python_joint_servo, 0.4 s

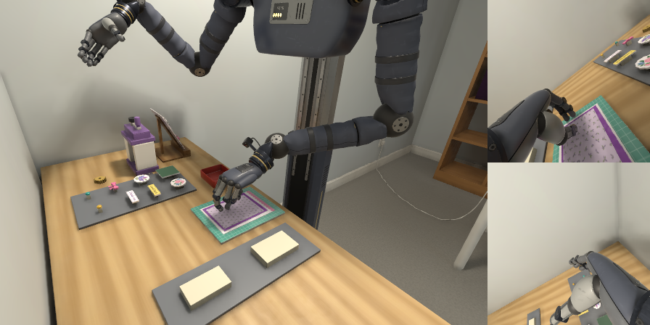R joints -6 40 37 124 67 -82 77, 459 -376 427, 41 78 -48, 69 -61 -39, 96, tips 15 -12 123, 21 106 124, 4 106 125, -13 107 122, -28 104 102. L joints -11 13 -49 94 125 40 -110, 376 3 46, 36 -8 -93, -91 20 -37, 12, tips 15 -33 124, 24 -60 126, 6 -60 125, -10 -41 66, -21 -39 60. Torso joints 896. Base. Camera 798 428 477, -68 -58 -45, -66 75 2
right.servo_j([-0.108, 0.691, 0.641, 2.171, 1.169, -1.437, 1.337])
right.gripper.move(0.096)
right.move_thumb(0.015, -0.012, 0.123)
right.move_index(0.021, 0.106, 0.124)
right.move_middle(0.004, 0.106, 0.125)
right.move_ring(-0.013, 0.107, 0.122)
right.move_little(-0.028, 0.104, 0.102)
left.servo_j([-0.185, 0.228, -0.858, 1.647, 2.177, 0.691, -1.916])
left.gripper.move(0.012)
left.move_thumb(0.015, -0.033, 0.124)
left.move_index(0.024, -0.060, 0.126)
left.move_middle(0.006, -0.060, 0.125)
left.move_ring(-0.010, -0.041, 0.066)
left.move_little(-0.021, -0.039, 0.060)
torso.move(0.896)
base.move(0.000, 0.000, 0.000)

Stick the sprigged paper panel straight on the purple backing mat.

right.servo_j([-0.108, 0.691, 0.640, 2.170, 1.169, -1.436, 1.336])
left.servo_j([-0.160, 0.200, -0.850, 1.553, 2.126, 0.649, -1.849])
left.move_middle(0.006, -0.061, 0.125)
